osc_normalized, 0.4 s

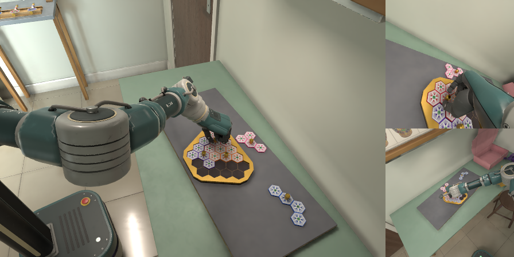R 621 -286 37, 3 1 -100, 88 -48 2, 12, tips 15 28 124, 15 66 125, 7 44 72, -10 40 65, -22 39 58. Camera 281 -701 636, 36 59 -72, 85 -52 0

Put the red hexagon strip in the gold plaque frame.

[0.014, -0.009, 0.118, 0.002, 0.002, 0.026, 0.49, 0.003, 0.006, 0.000, 0.000, 0.024, 0.003, -0.006, 0.000, 0.013, 0.000, -0.001, 0.008, 0.000, 0.000, 0.000]
